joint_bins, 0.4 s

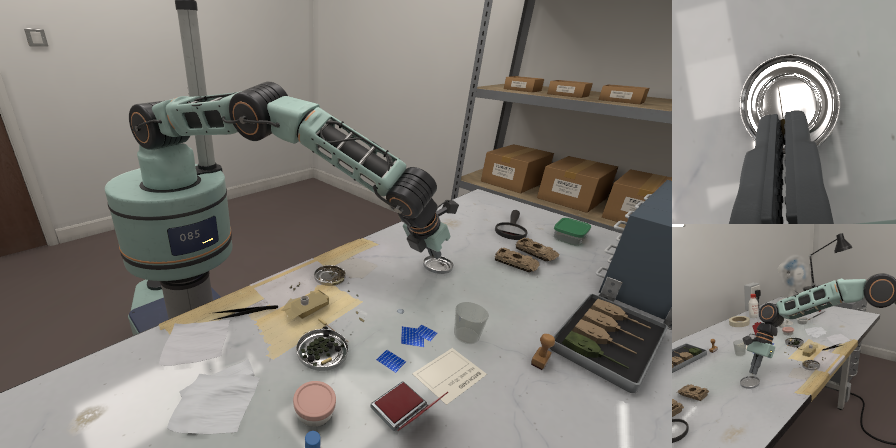R joints -13 73 11 42 25 58 95, 760 339 24, 2 54 -84, 100 -3 0, 3. Torso joints 35. Camera 1165 -354 484, -66 60 -44, 66 75 2

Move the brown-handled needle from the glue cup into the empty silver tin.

128 128 128 128 128 128 128 0 128
